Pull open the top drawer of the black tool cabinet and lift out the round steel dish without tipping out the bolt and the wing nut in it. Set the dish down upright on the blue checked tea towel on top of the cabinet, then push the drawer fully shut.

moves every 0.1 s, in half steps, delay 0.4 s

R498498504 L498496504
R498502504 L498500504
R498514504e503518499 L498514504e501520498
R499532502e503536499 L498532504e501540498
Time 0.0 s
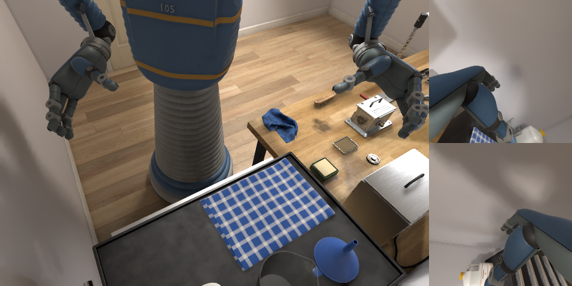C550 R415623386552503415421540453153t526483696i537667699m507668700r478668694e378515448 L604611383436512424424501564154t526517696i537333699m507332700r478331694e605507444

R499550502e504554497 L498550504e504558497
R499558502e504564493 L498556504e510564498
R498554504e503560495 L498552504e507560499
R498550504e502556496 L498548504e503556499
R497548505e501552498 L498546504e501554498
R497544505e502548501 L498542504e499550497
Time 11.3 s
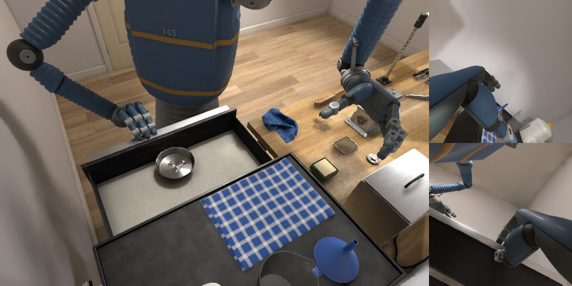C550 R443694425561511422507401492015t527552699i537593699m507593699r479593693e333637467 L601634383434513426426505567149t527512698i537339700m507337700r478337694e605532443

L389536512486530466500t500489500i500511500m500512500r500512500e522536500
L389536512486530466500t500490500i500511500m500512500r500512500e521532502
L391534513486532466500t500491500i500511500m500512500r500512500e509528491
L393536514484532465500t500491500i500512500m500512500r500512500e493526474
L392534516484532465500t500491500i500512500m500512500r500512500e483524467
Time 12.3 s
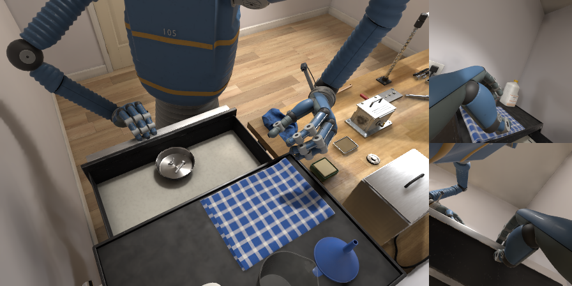C550 R443694425561511422507401492015t527552699i537593699m507593699r479593693e333637467 L555653388420535451472550582077t527479698i537376700m507376700r478376694e613548440

L409528535482532469500t500499500i500501500m500501500
L412526539482532469500t500488498i500505499m500503499
L413526542482532469500t500501501i500496501m500498501
L413526542482532469500
L413526540479534470500
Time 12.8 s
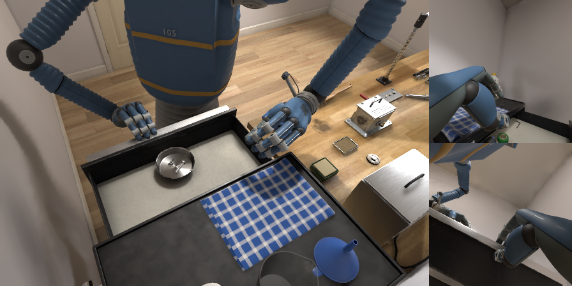C550 R443694425561511422507401492015t527552699i537593699m507593699r479593693e333637467 L533661394421549463504565576057t527469698i537387700m507385699r478384694e607552432

L413526540479534470500
L414528538481534471500
L417534537484534470500
L421542533486534471500
Rt503539485m500493498r499498500 L429550527488536470500
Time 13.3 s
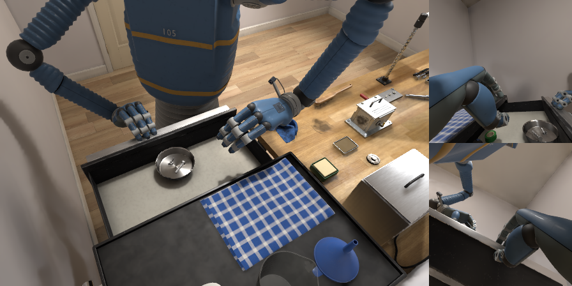C550 R443694425561511422507401492015t527552699i537593699m507593699r479593693e333637466 L514668402427562472537570561054t527465698i537386700m507385700r478384694e595551423

L436556522490536471500
L443558516492536471500
R498496504 L447556516493534474500
Rr501496499 L458546513494528477500
L468534511495520482500
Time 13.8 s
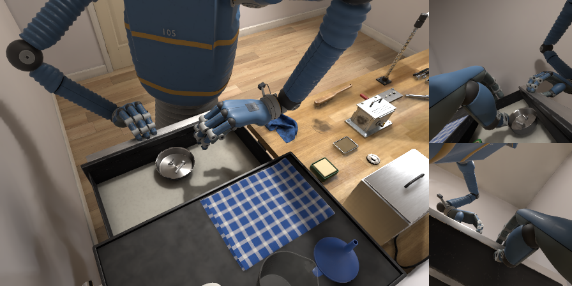C550 R443694425561511422507401492015t527552698i537593699m507593699r478593693e333637466 L497678410436575481565565539054t527465698i537386700m507385700r478384694e577548414

L483518507496512489500
hold
hold
hold
hold
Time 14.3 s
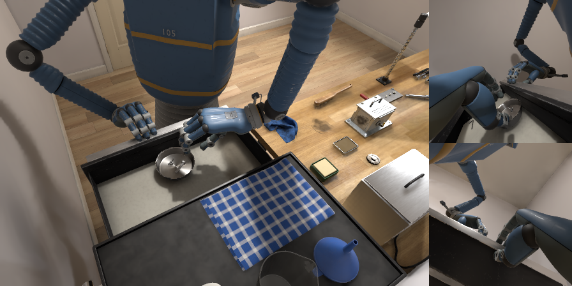C550 R443694424562511422507401492015t527552698i537593699m507594699r478593694e333637466 L487691413448585490583553518054t527465698i537386700m507385700r478384694e556547408

hold
L497494505
hold
hold
hold
L499512502t500495500i500504500m500504500r500503500
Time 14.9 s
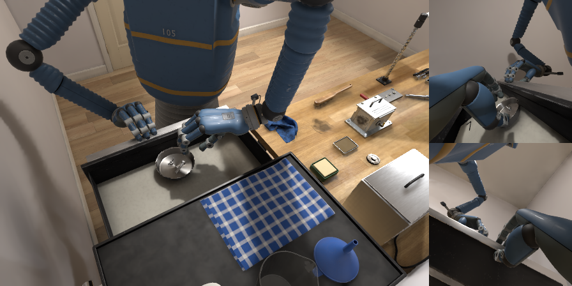C550 R443694424562511422507401492015t527552698i537593699m507594699r478593694e333637466 L486692413449586491584552515054t527465698i537386700m507385700r478384694e554547407

L500526500t500494500i500505500m500506500r500505500
L500544500t500494500i500506500r500505500
L499550497t500495500i500506500m500506500r500505500
L496552498t500495500i500506500m500506500r500505500
L496550500t499495500i500506500m500506500r500505500
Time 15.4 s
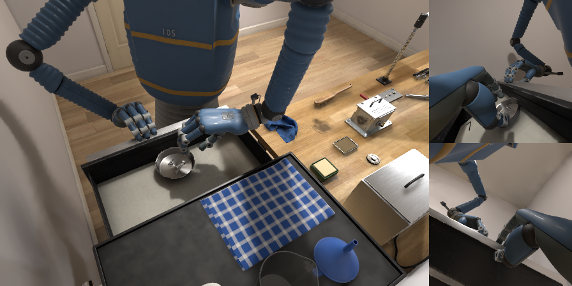C550 R443694424562511422507401492015t527552698i537593699m507594699r478593694e333637466 L486693414449586491584551515050t527463698i537388700m507387700r478386694e554547407

Rt502539485i499486495 L491542500t499495500i500506500m500506500r500505500
L490536502t500495500i500506500m500506500r500505500
L489530499t500495500i500506500m500506500r500505500
L490526502t500495500i500506500m500506500r500505500
L493516501t500495500i500506500m500506500r500505500
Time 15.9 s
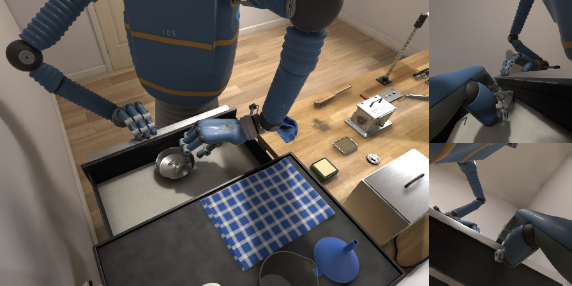C550 R443694424561511422507401492015t527552698i537593699m507594699r478593694e333637466 L485704413449586491584552515032t527455698i537397700m507396700r478394694e554559403

Lt500495500i500506500m500506500r500505500
Lt500496500i500503500m500506500r500505500
Lt500496500i500501499m500506499r500505500
Lt500495500i500500499m500506499r500505500
Lt500495500m500505500r500505500
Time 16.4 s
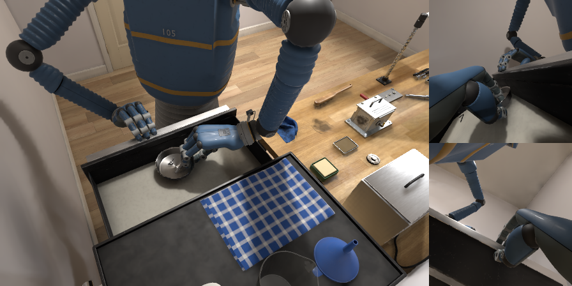C550 R443694425562511422507401492015t527552698i537593699m507594699r478593694e333637466 L484711412449586491584552515014t527446698i537406700m507406700r478402694e553567401

Lt500495500r500505500
Lt500495498i500503499m500500499r500506500
Lt501485495i500510497m500502498r500502499
Lt502476491i500515495m500505497r500504498
Lt503472489i500517494m500506497r500505498
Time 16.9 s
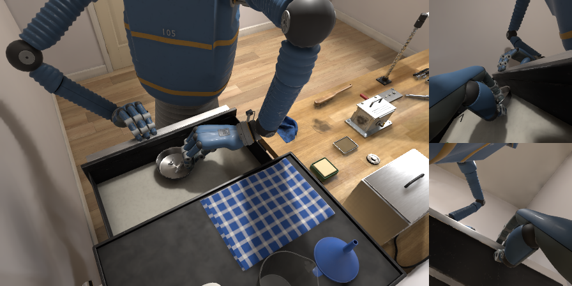C550 R443694425562511422507401492015t527552698i537593699m507594699r478593694e333637466 L483711412449586491584551515004t527440699i537406700m507415700r478410694e553567401

L499494502t502478491i499513495m500504498r500504498
L499484502499500502500
L502470501498500504500t501479492r501504498
L504448497497500505500
L507430495494500508500t501477492i500514495
L508408493492500512500t501474490i500517494m501505498
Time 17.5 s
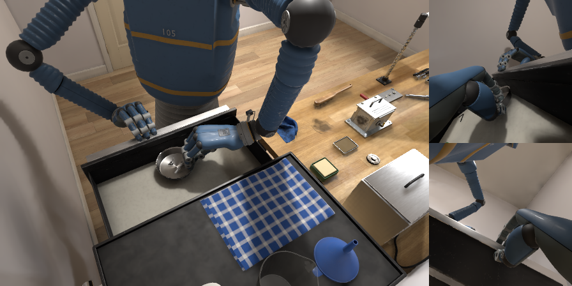C550 R443694425562511422507401492015t527552698i537593699m507594699r478593694e333637466 L483711412449586491584551515000t527438697i537408699m507417698r478412694e553567401

Rt501539485m501494498r500495498 L509394491491500513500t501471488i500519493m501506497
L515388487492500512500t501470488i500520493r500505498
L521386484495500511500
L530390479496502509500
L538396477
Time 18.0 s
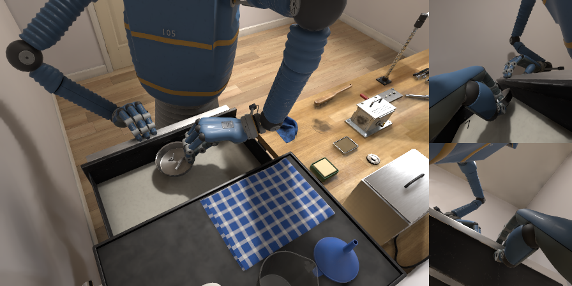C550 R443694425562511422507401492015t527552698i537593699m507594699r478593694e333637466 L485698411445583488582556514000t528437697i536407699m507417698r478411694e556558404

L540406477
L537416480
L529434483
L521452488
L512472493
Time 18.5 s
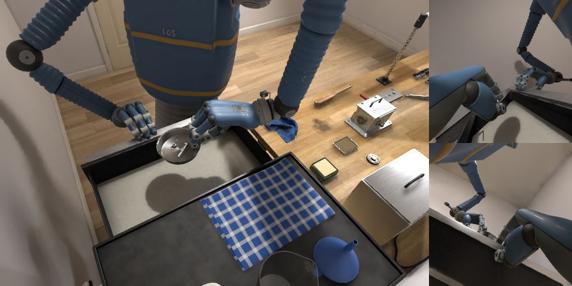C550 R443694425562511422507401492015t526552698i537593699m507594699r478593693e333637466 L491674406441579485579561511000t528437697i536407700m508417698r478411694e561538413

hold
hold
R498496504505500503500 Lt500470488i500520492
L498494504
hold
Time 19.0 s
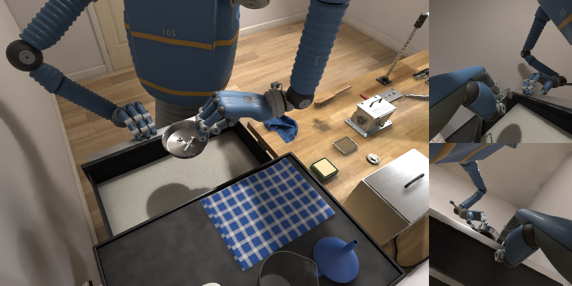C550 R443694425562511422507401492015t526552698i537593699m507594699r478593693e333637466 L497663403441579486579561511000t528437697i536407700m508417698r478412694e562525421

hold
L515494492499496502500
L533496478499494502500
L557496461499492502500t499471488r501506498
L573496451499490502500
L587496441497488501500
L592494436497486501500e547516505
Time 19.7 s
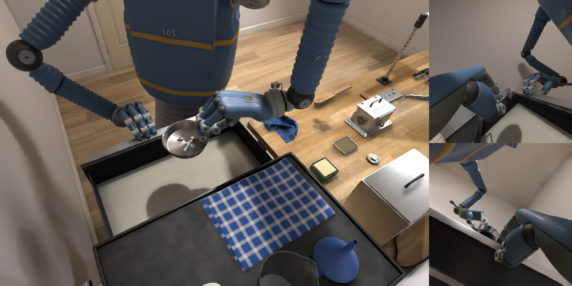C550 R443694425562511422507401492015t526552698i537593699m507594699r478593693e333637466 L497663402441579485579561511000t528437697i536408700m508417698r478411694e562525422

L595496433497484501500
L595494433497484501500
L597496434497484501500
L598494432498484499500
L598494432498484499500
